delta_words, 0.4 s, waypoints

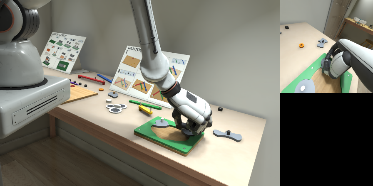R 221 345 687, 12 95 30, 97 -4 -25, 0, tips 24 52 154, 26 80 156, 9 64 89, -14 60 80, -31 60 72. Base. Camera 369, 3 30 95, 100 -9 0

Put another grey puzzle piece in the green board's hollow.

R down 2 away 1t501500500i500499500m500500500r500500500l501500500 B500500500
